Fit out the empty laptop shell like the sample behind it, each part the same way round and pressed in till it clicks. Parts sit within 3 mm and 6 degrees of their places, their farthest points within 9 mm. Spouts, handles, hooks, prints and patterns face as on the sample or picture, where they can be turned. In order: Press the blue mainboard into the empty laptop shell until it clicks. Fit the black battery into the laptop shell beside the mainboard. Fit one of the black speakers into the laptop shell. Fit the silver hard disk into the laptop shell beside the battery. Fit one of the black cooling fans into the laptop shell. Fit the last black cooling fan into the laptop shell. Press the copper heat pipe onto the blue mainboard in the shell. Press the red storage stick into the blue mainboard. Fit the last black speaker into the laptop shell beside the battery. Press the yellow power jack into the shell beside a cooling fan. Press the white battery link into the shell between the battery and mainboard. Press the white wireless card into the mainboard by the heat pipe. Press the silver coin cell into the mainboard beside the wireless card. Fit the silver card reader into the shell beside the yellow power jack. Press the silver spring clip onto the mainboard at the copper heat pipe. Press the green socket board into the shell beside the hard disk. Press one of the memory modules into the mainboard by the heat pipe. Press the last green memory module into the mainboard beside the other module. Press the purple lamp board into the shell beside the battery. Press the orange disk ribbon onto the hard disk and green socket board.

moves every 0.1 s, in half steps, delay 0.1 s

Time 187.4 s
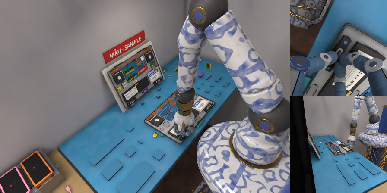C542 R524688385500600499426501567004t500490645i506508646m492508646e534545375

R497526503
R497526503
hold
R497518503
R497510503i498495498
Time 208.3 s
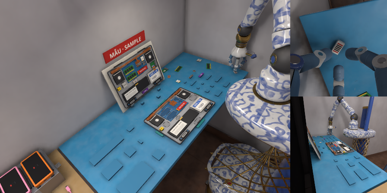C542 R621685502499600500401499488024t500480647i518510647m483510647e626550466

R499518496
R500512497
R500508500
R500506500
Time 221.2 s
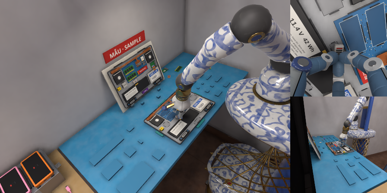C542 R523686414495598518508482598000t500491646i507504646m493503644e563558374

R497496503487482495500t500501501i500500501m498501502
R497498503483476494500t500503501i497498501m501500502
R496498504482472492500t500504501
R496498504483472491500t500504500m503498501
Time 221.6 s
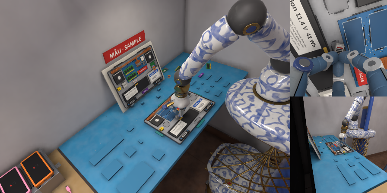C542 R522685414497599510494490599001t500492647i507505647m492504646e562555383

R496498504483472491500t500503498i497498498m502499499
R497500503486478491500t500507497i493495496m506497497
hold
Ri493495496
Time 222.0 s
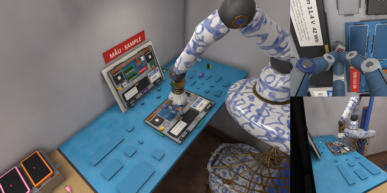C542 R521685415503600498474503597000t500493648i506504648m493504647e559555392

Rt500506497
R501500501500506500500t500503498i495496497m503498498
R501500501501512501500t500497498i501500498m498500499
R501500499501522501500t500492499i506503499m494503500
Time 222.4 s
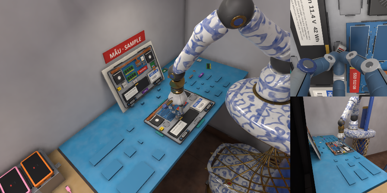C542 R522685415504600497475504597000t500493648i506504648m493504647e559555393

R501500499501530501500t500492499i507503499m494503500
R503502500501534501500i506503500
R503502500503536503500
R503502497504536502500m499501500
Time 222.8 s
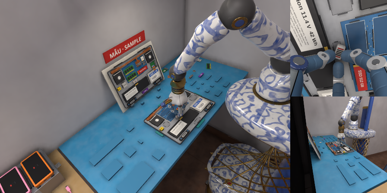C542 R522685415502600498495502600012t500485647i512507646m488507647e559555391

R501500499503534500500
R501500499501526501500
R501502501501518501500
R501502501501510501500
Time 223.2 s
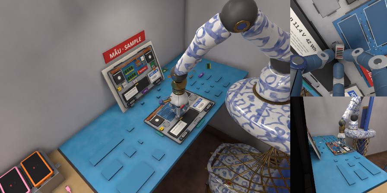C542 R522685414501600499520500598015t500484647i513508647m487508647e560556388

hold
hold
R500500500
R500504500
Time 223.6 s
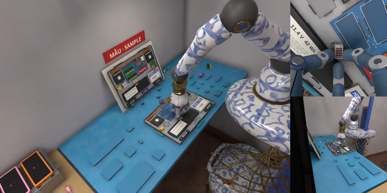C542 R522686415500600500524500597015t500484647i513508647m487508647e560556387

R500506500
R500506500499502499500
hold
R500502500
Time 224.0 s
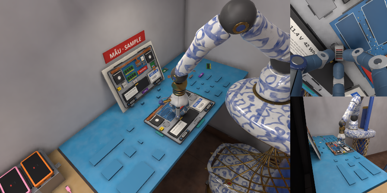C542 R522687415501600500525500597015t500484647i513508647m487508647e559557387

R500502500
R500502500
R500502500
Rt500503500i498499500m502499500
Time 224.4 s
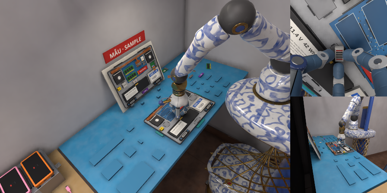C542 R522687414501600499525500597015t500484647i513508647m487508647e558557387

Rt500505500i496498500m504497500
Rt500505500m504497500
Rt500505500i496497500m505497500
Rt500505500i495497500m505497500
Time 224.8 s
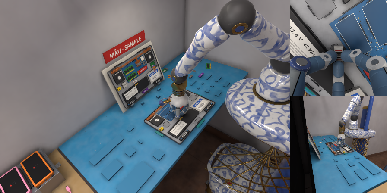C542 R522687414501600499525500597007t500489647i511506647m490505647e558557388

Rt500501500i495497500m505497500
Rt500502498i497498498m503499498
Rt500506497i493496496m506497496
Ri494496495
hold
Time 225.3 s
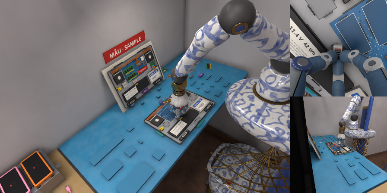C542 R522687414501600499525500597004t500489647i509506648m493504647e558557388

hold
R501498501
R501496501
R500492500
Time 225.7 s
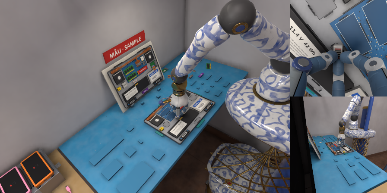C542 R522687414501600499525500597003t500489647i508506647m493504647e559557388

R500490500501498499500
R500494500501494499500
R500498500500488500500
R499500501500478500500
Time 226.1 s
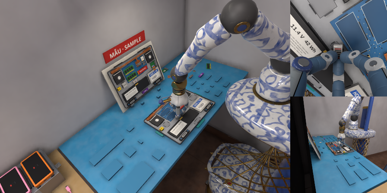C542 R522686414501600500523500597003t500489647i508506647m493504647e559556387

R499500501500472500500
R499498501500468500500
R499498501500468500500
R499500501500468500500
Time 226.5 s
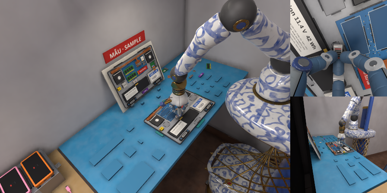C542 R522686415501600500503500600003t500489647i508506647m493504647e559556389

R497500500499468499500
R499500501499468499500
R500500500499470501500
R500500500500478500500
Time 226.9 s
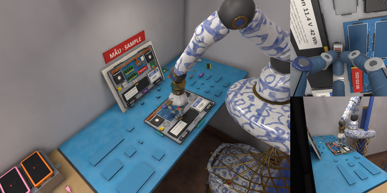C542 R522686415502600500479501598003t500489647i508506647m493504647e559555392

R500500500500486500500
hold
R501500501500498500500
hold
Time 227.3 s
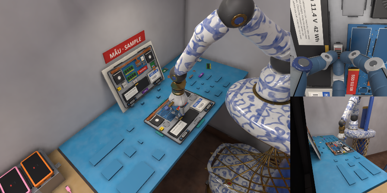C542 R522686415501600500467501595003t500489647i508506647m493504647e559555393

R500500500
hold
R500502500
R500504500
R500504500
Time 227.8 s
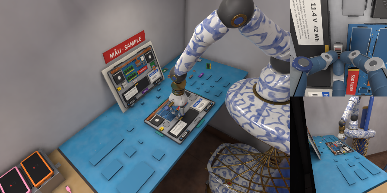C542 R522686415502600500467501594003t500489647i508506647m493504647e559555393

R501504501
R501506501
Rt500506497
Rt500503498i497497498m502499498
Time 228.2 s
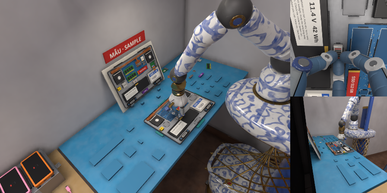C542 R522687415502600500467501594003t500489647i508506647m493504647e558555394

Rt500498498i502500499m497502499
Rt500495499i505501500m494504500
Rt500495500i506502500m493504501
Rm495503501
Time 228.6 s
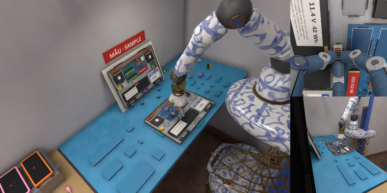C542 R522687415502600500467501594009t500486646i511507646m490506646e558556394

hold
Ri501500500
R499498499
R496494493
R492492488
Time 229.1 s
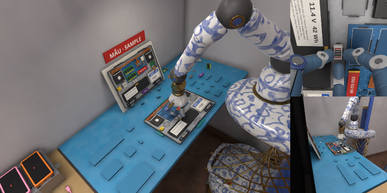C542 R522687415502600500467501594016t500484647i514508646m486508647e558555394

R495496491
R497498497
hold
hold
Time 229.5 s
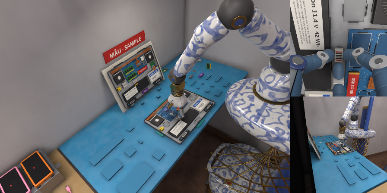C542 R520686413502600500467501594016t500484647i514508646m486508647e559555392

Rt500503500i498499500m503498500
R499500499t500505500i496498500m504497500
R499502499t500505500m505497500
Rt500505500i496498500m505497500
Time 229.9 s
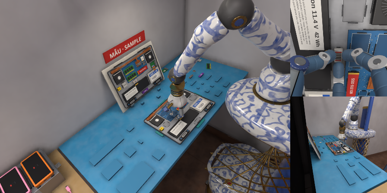C542 R520686413502600500467501594010t500488647i512507647m489506647e559555392

Rt500505500i496498500m505497500
R500502500t500505500i496498500m505497500
R501506501t500505500i496497500m505498500
R501508501i495497500m504498499
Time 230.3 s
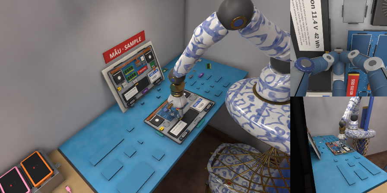C542 R520687413502600500467501594001t500493647i508505647m493504648e558556392

R500512500t500506497i494496497m508496496
R500520500t500514492i484491489m517490489
R500526500t500521487i477487482m525486481
R499528499t500524485i473485478m528483477e486518499
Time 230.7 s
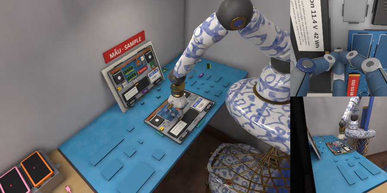C542 R521688413501600500467501594000t500494647i506504647m495504647e558556392

R499528499500500500500i474485479e487518498
Rt500522486
R499520501
R499510501i475485479m527483478
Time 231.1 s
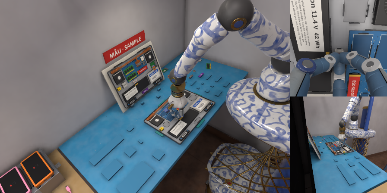C542 R521688413501600500467501594000t500495646i506504646m495504646e558557392

R499502501t500514491i482489486m519488486
R500492500t500500497i496498495m503497495
R500488500t500490500i507504500m492504500
R500486500t500490500i508505500m491505500
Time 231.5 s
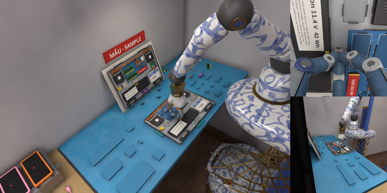C542 R520687413501600500467501594000t500493646i507504645m494504646e559556392

hold
Ri504502501
R500500500
hold
R500498500
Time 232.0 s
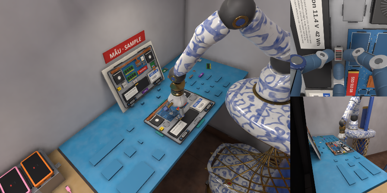C542 R520685413501600500467501594017t500484646i514508646m486508646e559555391

R500494500
R500490503t500497500i503502500m497501500
R501490513500496500500t500494500i505503500m495503500
R504490526500494500500
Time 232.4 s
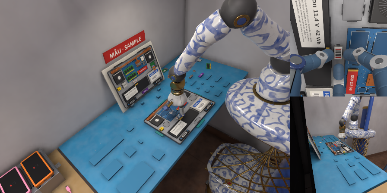C542 R520684414501600500467500594020t500482646i515509646m485509646e560554391

R506492546500490500500
R508494566500484500500
R510494585500482500500
R512492600500484500500
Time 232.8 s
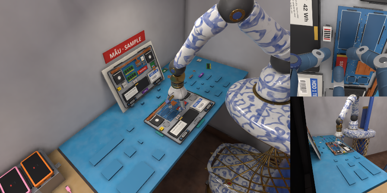C542 R522682425501600500458501591028t500478646i519511646m481511646e560553398

R515492605500484500500
R514494607500482500500
R514498607500482500500
R514500607501484501500
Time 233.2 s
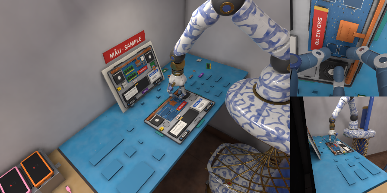C542 R524681448501600499446501584028t500478646i519511646m481511646e560553413

R514502607501484501500e499518561
R514504607500484500500
R514506604501484499500
R514506604503484500500
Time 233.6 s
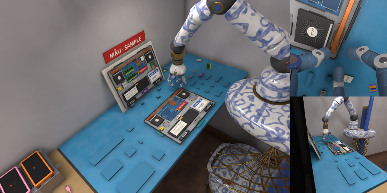C542 R527682471501600499437501577028t500478646i519511646m481511646e560557428

R513506588501482501500
R510506570500484500500
R505506547500488500500
R504506529501492501500
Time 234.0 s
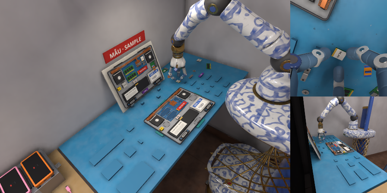C542 R530683489501600499428501569028t500478646i519511646m481511646e561563440

R502504514
hold
hold
hold
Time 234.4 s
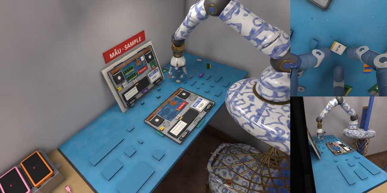C542 R530684492500600499426501567028t500478646i519511646m481511646e562564443

hold
hold
R500508500
R499518499
R500524497
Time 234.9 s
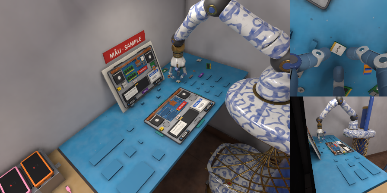C542 R530685492500600500426500567028t500478646i519511646m481511646e562564444

R500524497
R500520500
R501516501
R500510500
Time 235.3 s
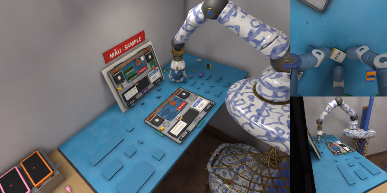C542 R530690491500600500426500567028t500478646i519511646m481511646e560568445

R501504499
hold
R500500500
Rt500502500i498499500m502499500
Rt500504500i496498500m504497500
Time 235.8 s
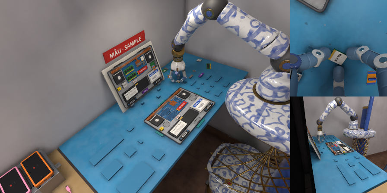C542 R530691491500600500426500567028t500478646i519511646m481511646e560568445

Rt500504500
Rt500504500i496498500m504497500
Rt500504500i496498500m504498500
Rt500504500i496497500m504498500
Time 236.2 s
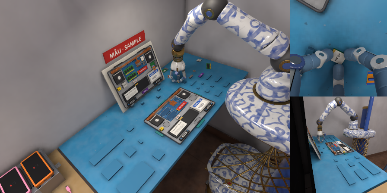C542 R530691491500600500426500567018t500483646i515509647m485508647e560568445

Rt500504500i500499500m501500500
Rt500505500i500500499
Rt500505500i500500499
Rt500501499i496498498m504498498
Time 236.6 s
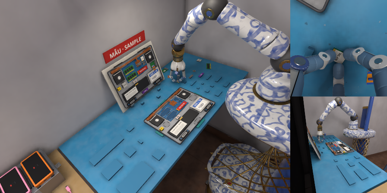C542 R530691491500600500426500567015t500487647i515508647m486508647e560568445

Rt500502498i493496497m507496497
hold
hold
hold
R501498501
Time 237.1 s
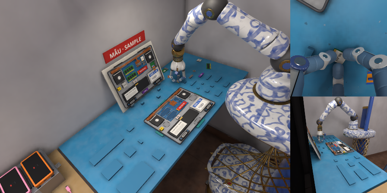C542 R530691491500600500426500567014t500488646i515507647m486507647e560568445

R501494501
R500490500
R500486497
R499480487
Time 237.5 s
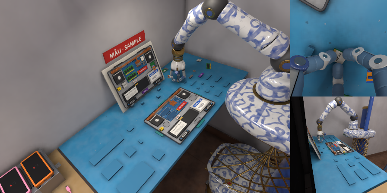C542 R530690491500600500426500567014t500488646i514507647m485507647e560568445

R496474474
R491470454
R489470437
R485478416
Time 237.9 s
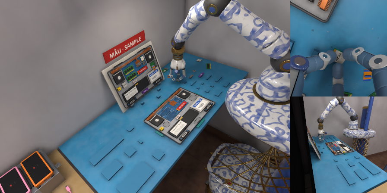C542 R529685486500600500426500567014t500488646i514507647m485507647e561562440

R480488401
R481498396500502497500
R482506397
R484512412500500500500e488496446
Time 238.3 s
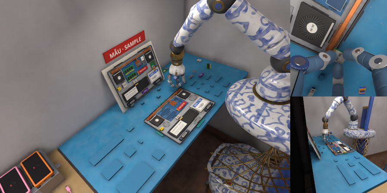C542 R525682466501600500426500568014t500488646i514507647m485507647e560556427

R488516430e488500457
R492514453
R496510471
R498506486
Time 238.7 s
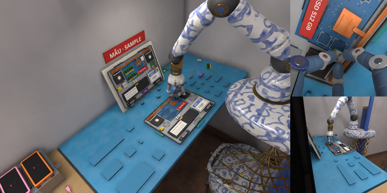C542 R523685450501600501426500568014t500488646i514507647m485507647e558556418

hold
hold
hold
hold
R499504501
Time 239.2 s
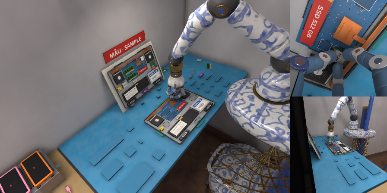C542 R522686448501600501426500568014t500488646i514507647m485507647e558556417

R500510503
R500510503497500500500
R499508501
R500506500
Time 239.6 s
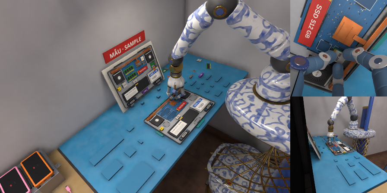C542 R522687448501600500426501568014t500488646i514507647m485507647e557557418

Rt500502499
Rt500500499i496499498m505499497
R501496501t500496500i500501499m501501498
R500494500t500493501i503503500m498503500
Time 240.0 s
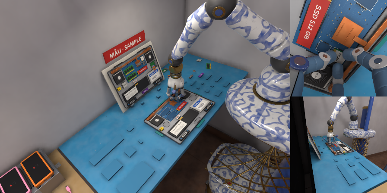C542 R522688448501600499426501568014t500487646i514507647m485507647e557558419

R500494500m497503500
R500496500
hold
Rt500503500i498499500m502499500
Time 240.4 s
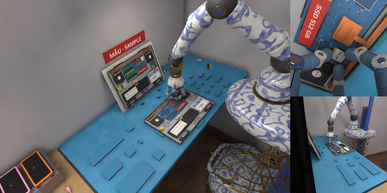C542 R522687448501600499426501568023t500481647i517510647m483510646e557557419

Rt500505500i496498500m504498500
Rt500505500
Rt500505500i496497500m504498500
Rt500505500i496497500m504498500
